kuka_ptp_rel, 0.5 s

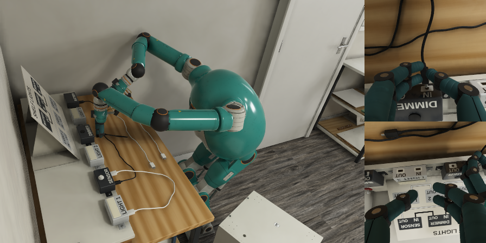R joints 121 78 -85 128 49 -64 -5, 595 -149 152, 77 15 -62, -14 99 5, 24, tips 0 -21 146, 12 20 147, -12 20 147. L joints 120 28 -72 55 89 -93 -38, 626 -2 68, 3 0 -100, 2 100 0, 3, tips 0 10 143, 12 -10 146, -12 -10 146. Torso joints 359. Base. Camera 764 1151 985, -35 -74 -57, -93 34 13

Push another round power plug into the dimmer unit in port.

R: PTP_REL {A1 -0.01, A2 -0.04, A3 -0.01, A4 -0.07, A5 0.00, A6 0.03, A7 -0.02}
R: GRIP(23.9)
L: PTP_REL {A1 0.32, A2 -1.17, A3 0.02, A4 -3.50, A5 -0.22, A6 0.02, A7 -2.30}
L: GRIP(0.0)
SET_base({forward -0.3, left 0.0, turn_left -0.02})
